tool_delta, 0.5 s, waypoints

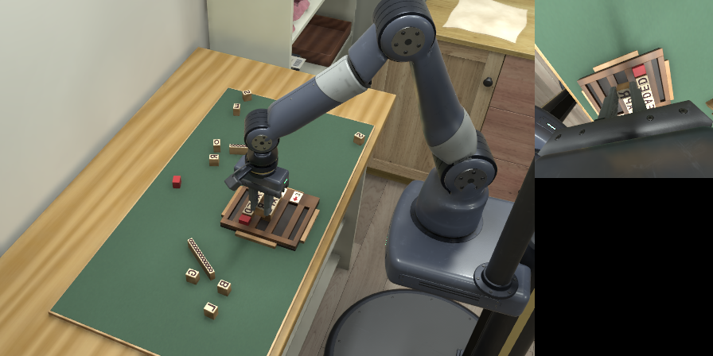R -8 993 926, -1 100 0, -89 -1 45, 23. Base. Camera 1079, 0 70 72, 100 -1 0

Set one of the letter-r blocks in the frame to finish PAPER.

R498495517500500493487 B500500500
